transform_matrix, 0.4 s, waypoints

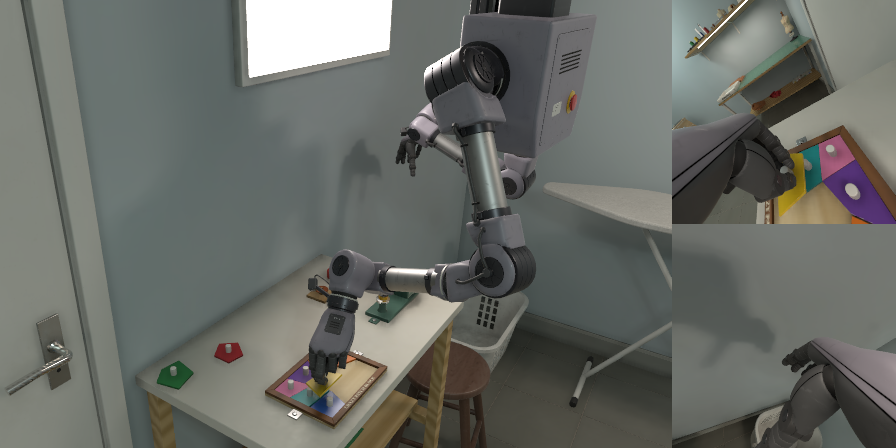R 480 -387 1079, 6 1 -100, 78 -62 4, 96, tips 15 -12 123, 26 105 124, 5 106 125, -16 106 122, -40 102 103. L 165 451 910, 1 3 -100, 29 -96 -2, 5, tips 15 -36 124, 21 -55 126, 5 -56 125, -12 -43 56, -28 -40 51. Base. Camera -421 1203 1671, 55 -73 -41, -80 -61 2
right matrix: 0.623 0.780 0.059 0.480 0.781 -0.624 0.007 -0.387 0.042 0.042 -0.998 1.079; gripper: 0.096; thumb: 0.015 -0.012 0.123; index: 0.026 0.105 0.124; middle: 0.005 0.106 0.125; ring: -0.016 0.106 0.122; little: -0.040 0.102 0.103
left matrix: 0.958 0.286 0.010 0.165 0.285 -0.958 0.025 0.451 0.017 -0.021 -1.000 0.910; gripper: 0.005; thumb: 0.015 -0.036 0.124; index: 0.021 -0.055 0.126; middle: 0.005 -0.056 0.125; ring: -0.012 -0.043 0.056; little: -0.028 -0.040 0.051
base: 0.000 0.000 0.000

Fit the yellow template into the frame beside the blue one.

right matrix: 0.623 0.780 0.059 0.480 0.781 -0.624 0.008 -0.387 0.043 0.041 -0.998 1.079
left matrix: 0.964 0.266 0.023 0.137 0.265 -0.964 0.034 0.403 0.031 -0.027 -0.999 0.893; gripper: 0.000; thumb: 0.016 -0.047 0.121; index: 0.020 -0.048 0.123; middle: 0.005 -0.051 0.123; ring: -0.012 -0.042 0.056; little: -0.027 -0.039 0.052
